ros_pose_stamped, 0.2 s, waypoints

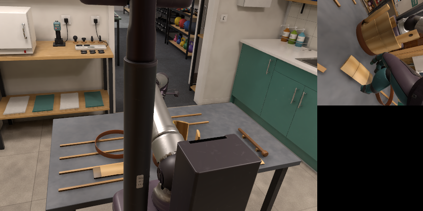R 572 -98 50, 1 34 -94, -100 0 -1, 50, tips 15 2 125, 15 91 126, 6 44 75, -9 40 66, -21 39 59. Base. Camera -422 251 729, 83 -30 -47, -31 -95 7
pose: {position: {x: 0.5720, y: -0.0982, z: 0.0499}, orientation: {x: -0.698, y: 0.695, z: 0.118, w: 0.127}}
gripper: {position: 0.0499}
thumb: {thumb_x: 0.0150, thumb_y: 0.0024, thumb_z: 0.1247}
index: {index_x: 0.0151, index_y: 0.0910, index_z: 0.1256}
middle: {middle_x: 0.0061, middle_y: 0.0435, middle_z: 0.0746}
ring: {ring_x: -0.0095, ring_y: 0.0398, ring_z: 0.0656}
little: {little_x: -0.0214, little_y: 0.0394, little_z: 0.0592}
base: {forward: 0.0000, left: 0.0000, turn_left: 0.000}

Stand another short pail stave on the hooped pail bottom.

pose: {position: {x: 0.5732, y: -0.0989, z: 0.0212}, orientation: {x: -0.696, y: 0.696, z: 0.118, w: 0.127}}
gripper: {position: 0.0488}
thumb: {thumb_x: 0.0151, thumb_y: 0.0044, thumb_z: 0.1247}
index: {index_x: 0.0151, index_y: 0.0891, index_z: 0.1256}
middle: {middle_x: 0.0063, middle_y: 0.0435, middle_z: 0.0750}
ring: {ring_x: -0.0095, ring_y: 0.0396, ring_z: 0.0655}
little: {little_x: -0.0217, little_y: 0.0396, little_z: 0.0587}
base: {forward: 0.0000, left: -0.0001, turn_left: 0.000}
